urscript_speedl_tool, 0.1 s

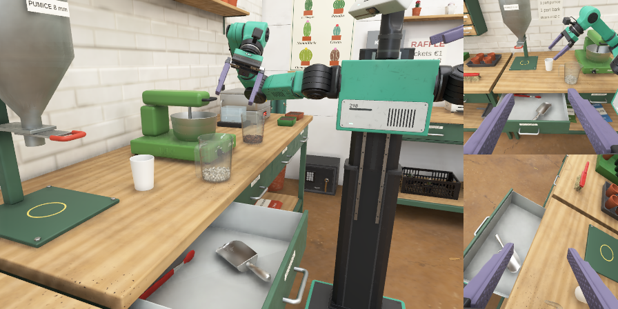R 8 84 869, -29 72 -63, -95 -29 11, 80. L 413 -44 665, -89 35 29, 30 -3 95, 80. Camera 1246, 0 28 96, 100 0 0

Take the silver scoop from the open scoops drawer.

speedl(in_tool([0.008, -0.035, 0.220, 0.00, -0.37, -0.49]), a=5) # right
rq_move(0) # right
speedl(in_tool([0.000, 0.000, 0.000, 0.00, 0.00, 0.00]), a=5) # left
rq_move(0) # left
